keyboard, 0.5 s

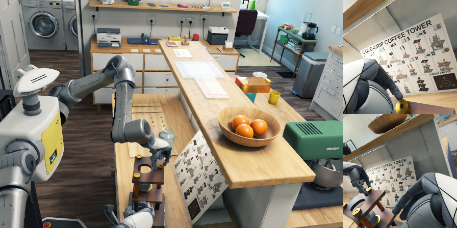R -56 799 719, -28 49 82, 95 0 32, 19, tips 16 33 134, 25 69 135, 6 68 135, -11 69 131. L 22 812 962, -1 100 0, -75 -1 -66, 18, tips 15 -27 134, 16 -75 135, 7 -47 80, -11 -43 71. Base. Camera 1888, 4 50 86, 100 -8 0

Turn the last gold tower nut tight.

L> x5 thumb 1 -5 1 index 0 3 0
